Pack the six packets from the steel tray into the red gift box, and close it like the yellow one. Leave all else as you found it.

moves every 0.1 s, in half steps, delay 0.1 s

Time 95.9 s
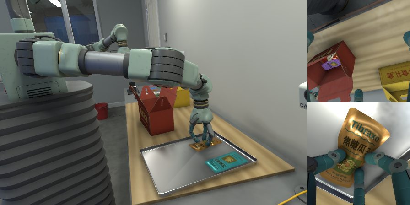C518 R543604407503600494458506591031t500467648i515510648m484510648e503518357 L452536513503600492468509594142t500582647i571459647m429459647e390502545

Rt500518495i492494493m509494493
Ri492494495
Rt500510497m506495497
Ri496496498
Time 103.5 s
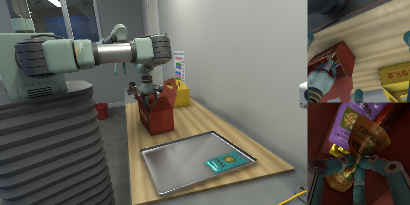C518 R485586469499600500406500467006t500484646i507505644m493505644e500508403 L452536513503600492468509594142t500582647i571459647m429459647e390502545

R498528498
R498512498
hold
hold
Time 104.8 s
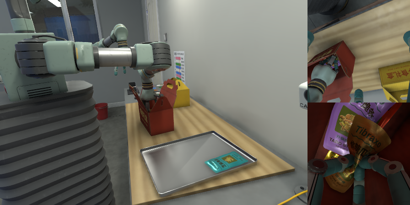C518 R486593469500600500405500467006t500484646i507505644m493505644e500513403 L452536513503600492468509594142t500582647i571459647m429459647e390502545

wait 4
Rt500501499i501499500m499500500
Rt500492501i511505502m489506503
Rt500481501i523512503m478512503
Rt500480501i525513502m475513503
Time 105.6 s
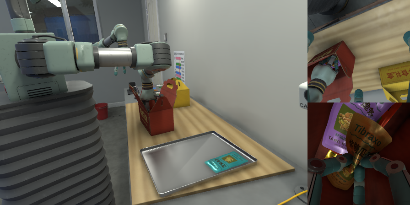C518 R486593469500600500405500467018t500478646i512508645m488508645e500513403 L452536513503600492468509594142t500582647i571459647m429459647e390502545

Rt500485500i519510501m482510501
Rt500493500i509505500m491505500
Rt500498500
hold
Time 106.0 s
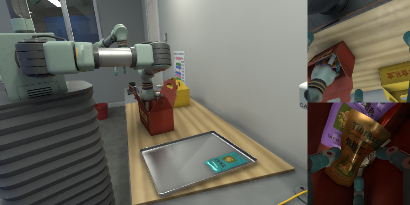C518 R486593469500600500405500467062t500461647i534520647m467519647e500513403 L452536513503600492468509594142t500582647i571459647m429459647e390502545

R498492498
R498480498
R498456498
R500426498
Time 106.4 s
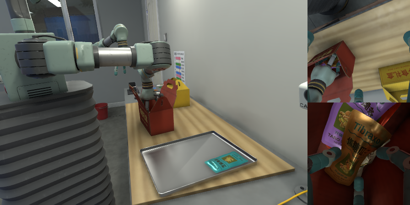C518 R486592469500600500405500467063t500461647i534520647m466520647e500512403 L452536513503600492468509594142t500582647i571459647m429459647e390502545

R500396496
R500374494500502500500
R503360490500506500500
R507354482500510500500
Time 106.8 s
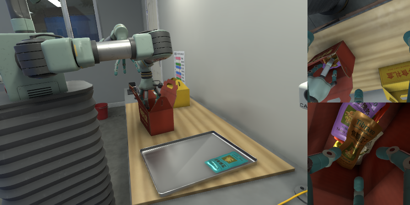C518 R486576469500600501405500468063t500461647i534520647m466520647e500503401 L452536513503600492468509594142t500582647i571459647m429459647e390502545

R516356469498516500500
R526362457498522500500
R541382436498528498500
R557412415498532498500
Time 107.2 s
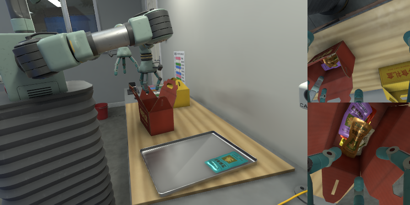C518 R489553464500600500403500477063t500461647i534520647m466520647e500488396 L452536514503600492468509594142t500582647i571459647m429459647e390502545

R570446396500536498500
R580476385500538498500
R583494379500540498500
R585502377498540498500
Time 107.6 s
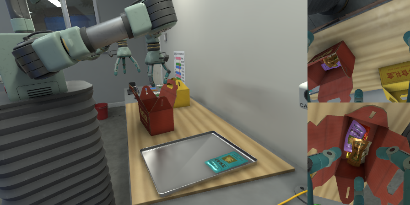C518 R500545448501600500400501496063t500461647i534520647m466520647e502482380 L452536513503600492468509594142t500582647i571459647m429459647e390502545

R585504377498540498500
R585504379498540498500
R585504379498540498500
R583504379498540498500
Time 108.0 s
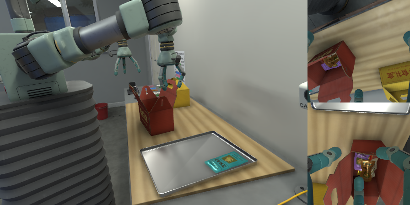C518 R515546429502600499402502519063t500461647i534520647m466520647e502484361 L452536513503600492468509594142t500582647i571459647m429459647e390502545

R583504379498540498500e483508419
R584504381498540498500
R584504381498540498500
R584504381498540498500
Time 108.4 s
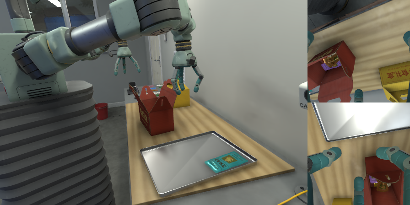C518 R529547409502600498408503540063t500461647i534520647m466520647e499485347 L452536513503600492468509594142t500582647i571459647m429459647e390502545

R584510381500540496500
R582518381500542496500
R576538390498546496500
R567562402498548498500
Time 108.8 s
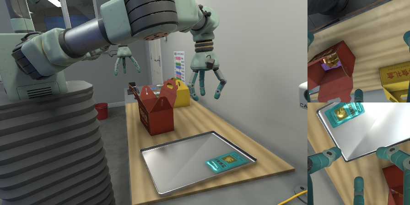C518 R542549390503600497420504560063t500461647i534520647m466520647e497488337 L452536513503600492468508594142t500582647i571459647m429459647e390502545

R552590421498548498500
R537612444498548496500
R520630467498546496500
R507638486498544496500
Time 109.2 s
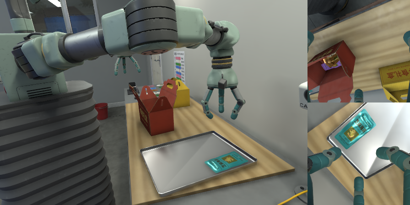C518 R551564378502600495439505579063t500461647i534520647m466520647e496495334 L452536513502600492468508594142t500582647i571459647m429459647e390502545

R500638494500540496500
R496630498500536498500e512558527
R496610500500530498500e512550531
R496582500500524498500e512540529
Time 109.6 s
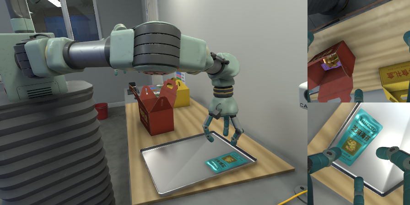C518 R552586377502600494458506590063t500461647i534520647m466520647e498506336 L452536513502600492468508594142t500582647i571459647m429459647e390502545

R496552500
R496526500500508498500
R496508500
hold
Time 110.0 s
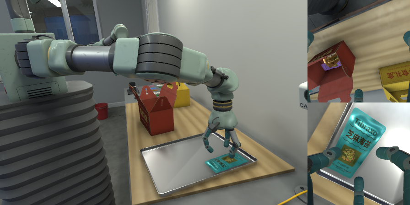C518 R552596377502600494466507594063t500461647i534520647m466520647e499511338 L452536513502600492468508594142t500582647i571459647m429459647e390502545

hold
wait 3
R494494502
hold
R494494502
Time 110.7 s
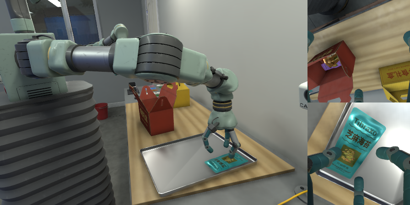C518 R552596377502600494466507594063t500461647i534520647m466520647e499511339 L452536513502600492468508594142t500582647i571459647m429459647e390502545

hold
hold
R498506502t500493500i506503500m494503500
R500516502m493504500
R500530502
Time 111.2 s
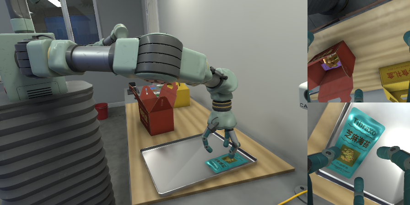C518 R552596377503600494466507594069t500457647i537521647m464521647e499511339 L452536513502600492468508594142t500582647i571459647m429459647e390502545

R502538502
R500538502
R498530502i501501500
hold
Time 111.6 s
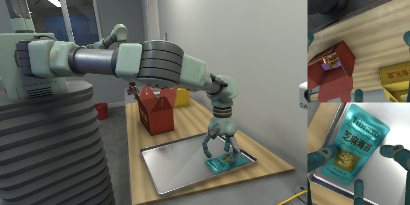C518 R553602377502600494466507594076t500454647i540523647m460523647e499514341 L452536513502600492468508594142t500582647i571459647m429459647e390502545

R496506500
hold
hold
hold
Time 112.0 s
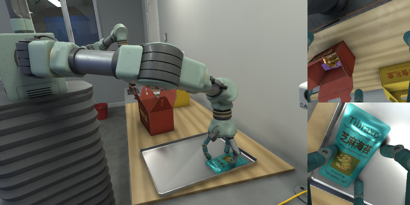C518 R553604377503600494466507594077t500454647i540523647m459523647e499516342 L452536513503600492468508594142t500582647i571459647m429459647e390502545

Rt500504500i496498500m504498500
Rt500512500i489494500m510494500
Rt500512500m510494500
Rt500513500i489494500m511494500
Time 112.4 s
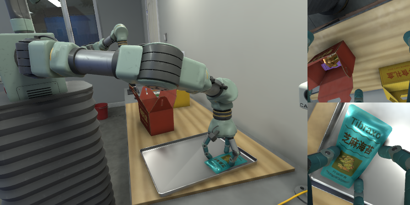C518 R553604377502600494466507594065t500460647i535520647m464521647e499516342 L452536513502600492468508594142t500582647i571459647m429459647e390502545

Rt500514500i489494500m511494500
Rt500511499i489493499m511493499
Rt500499499i489493500m512492500
Ri489493499m512492499
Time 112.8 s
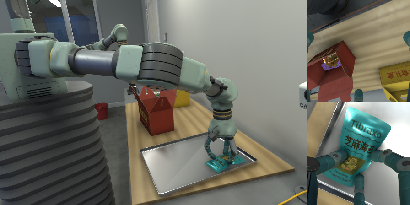C518 R553604377503600494466507594044t500470648i524515647m473517647e499516342 L452536513502600492468508594142t500582647i571459647m429459647e390502545

Ri489492499m512492499
Ri489493499m513492499
Ri495496499m510493499
Ri494496499m506495499
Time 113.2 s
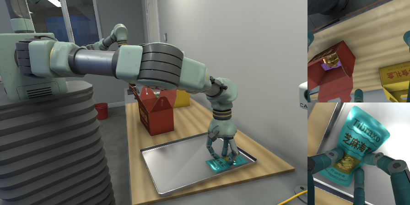C518 R553604378503600494466507594032t500464647i514509648m484510648e499516341 L452536513503600492468509594142t500582647i571459647m429459647e390502545

Rt500504499i497497498m503497498
Rt500508498i492495496m507495496
Rt500511497i489493494m511493494
Rt500512497i489492494m511492494
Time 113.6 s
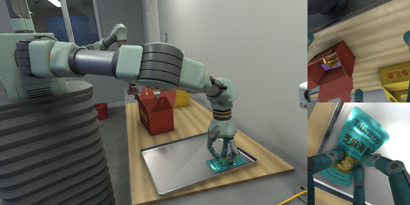C518 R553604377503600494466507594024t500465647i510507646m489507646e499516342 L452536513502600492468508594142t500582647i571459647m429459647e390502545

Rm508494495
Rt500509498i493494496
Rm506496497
Rt500507498i493496496
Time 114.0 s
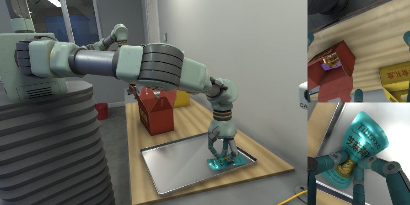C518 R553604377503600494466507594011t500472646i505503644m494503643e499516342 L452536513502600492468508594142t500582647i571459647m429459647e390502545

Ri493496496m507497497
Rt500506498i492496496m507497497
hold
Rt500506498
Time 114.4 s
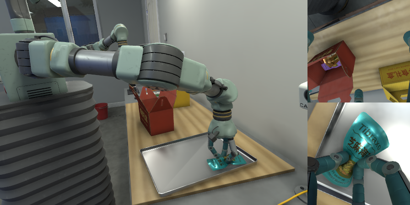C518 R553604377503600494466507594010t500474645i506503645m494502644e499516342 L452536513502600492468508594142t500582647i571459647m429459647e390502545

Ri491495495m508497496
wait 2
Rm508497496
hold
R496490500i492496496m507497497
R496480500t500504499i492497496m506498497
R494458502500498500500i493497496
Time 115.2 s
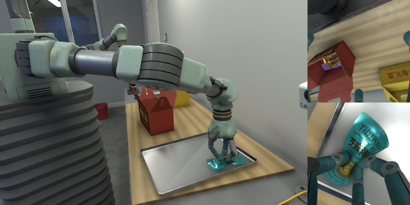C518 R553604377503600494466507594009t500475645i506502645m494502645e499516341 L452536513502600492468508594142t500582647i571459647m429459647e390502545

R490430507500492500500i493497496m506498497
R485402511500486500500t500503499i493497497
R479380515500482502500
R475372517500480502500
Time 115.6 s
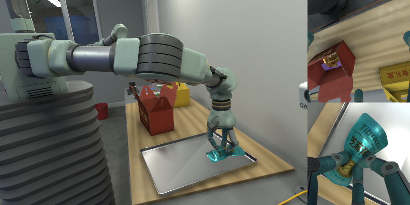C518 R551593378503600494461507592009t500475645i506502646m494502645e499511339 L452536513502600492468508594142t500582647i571459647m429459647e390502545

R475374517500478502500
R479394515500482500500
R482420509500486500500
R488448505m506499497
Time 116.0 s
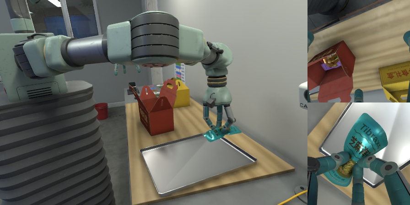C518 R548574381503600495452506587009t500475645i506502646m494502645e497502335 L452536513502600492468508594142t500582647i571459647m429459647e390502545

hold
R494486502
hold
hold
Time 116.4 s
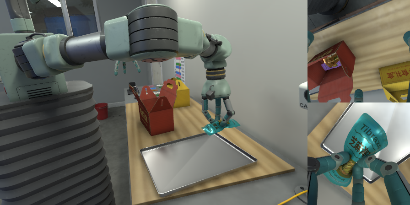C518 R547570381503600495449506586010t500475645i506502646m494502645e497499334 L452536513502600492468508594142t500582647i571459647m429459647e390502545

hold
hold
hold
hold
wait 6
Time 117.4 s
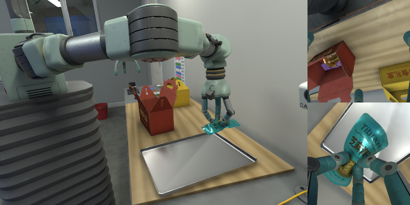C518 R547570381503600495449506586010t500475645i506502646m494502645e497499334 L452536513502600492468508594142t500582647i571459647m429459647e390502545

hold
Rm505498498
hold
hold
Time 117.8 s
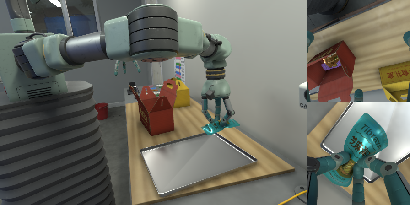C518 R547570381503600495449506586009t500475645i505502646m494502645e497499334 L452536513502600492468508594142t500582647i571459647m429459647e390502545

hold
Rm506498497
R496494500500498500500
R492484504500494500500
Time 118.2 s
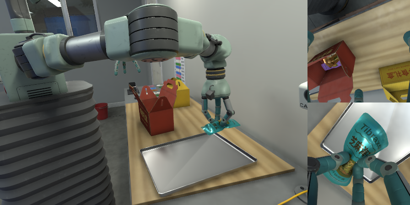C518 R547570381503600495449506586010t500475645i506502646m494502646e497499334 L452536513502600492468508594142t500582647i571459647m429459647e390502545

R485470513500488500500
R473442524500478500500
R462418536500470502500
R453398547500460502500
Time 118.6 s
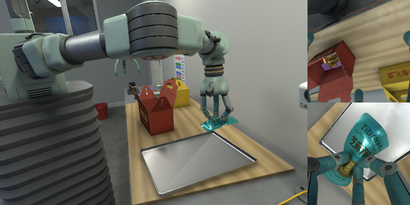C518 R546567383503600495445506583010t500475645i506502646m494502646e497497334 L452536513502600492468508594142t500582647i571459647m429459647e390502545

R445390555500454502500
R438396566500450502500e502442528
R430410576500450502500e504446536
R423432586500450504500e509454546
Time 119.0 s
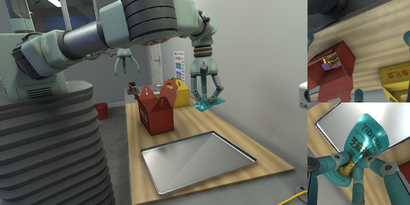C518 R538551391503600496427505568010t500475645i506502646m494502646e496490335 L452536513502600492468508594142t500582647i571459647m429459647e390502545

R417452597500450504500e513464557
R414470605502450504500
R410484611502450502500
R408492613502450502500
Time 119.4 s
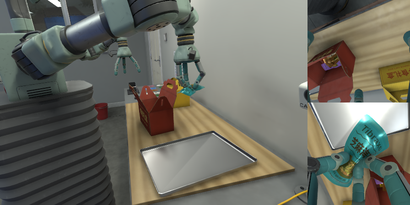C518 R526542406503600497411504545009t500475645i505502646m494502645e498483343 L452536513502600492468508594142t500582647i571459647m429459647e390502545

R406496615502448502500
R408498615502448504500
R406498617502448504500
R408500615500450504500
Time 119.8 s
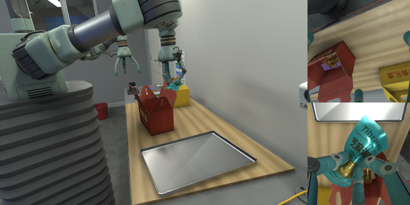C518 R512541425502600498402502518009t500475645i505502646m494502645e500481356 L452536513502600492468508594142t500582647i571459647m429459647e390502545

R408506615502450502500
R414528609502452502500
R423554598502456502500
R442586579502462502500
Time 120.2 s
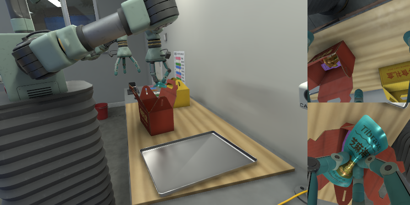C518 R498542444501600499401501490009t500475645i505502646m494502645e502480374 L452536513502600492468508594142t500582647i571459647m429459647e390502545

R461612558502470502500
R476630537502478502500
R485638523502484502500
R491640513
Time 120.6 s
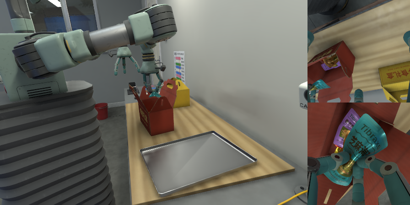C518 R491559455500600499404500471009t500475645i505502646m494502645e503490387 L452536514503600492468509594142t500582647i571459647m429459647e390502545

R494636504
R496618500
R498596498
R498570498e497544512
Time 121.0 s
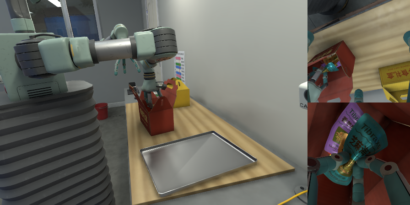C518 R490581457499600500405499468009t500475645i505502646m494502645e503504390 L452536513503600492468509594142t500582647i571459647m429459647e390502545

R498548498
R498528498
hold
hold
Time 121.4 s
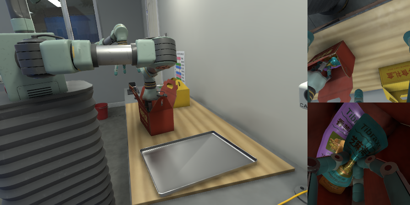C518 R490591457500600500405500468009t500475645i505502646m494502645e503510391 L452536513503600492468509594142t500582647i571459647m429459647e390502545

hold
hold
hold
hold
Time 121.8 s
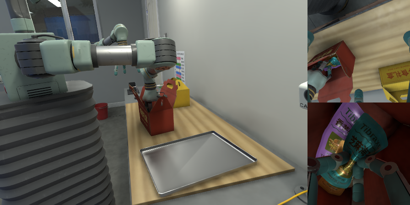C518 R490591457500600500405500468009t500475645i505502646m494502645e503510391 L452536513503600492468509594142t500582647i571459647m429459647e390502545

R500498496
hold
hold
hold
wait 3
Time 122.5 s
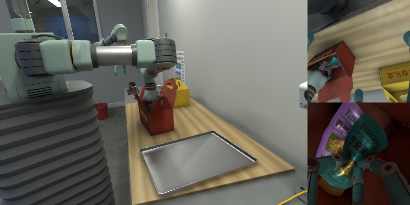C518 R490591457500600500405500468009t500475645i505502646m494502645e503510391 L452536513503600492468509594142t500582647i571459647m429459647e390502545

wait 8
Rt500502500i497499498m503500498 Lt500492500i493504500m507504500
Rt500495501i509506501m490507501 Lt500488500i489506500m511506500
Rt500489501i523514501m477514501 Lt500489500i490506500m510506500
Rt500487501i526515500m474515501 Lt500492500i491505500m509505500
Rt500490500i523513499m476513500 Lt500494500i490506500m510506500
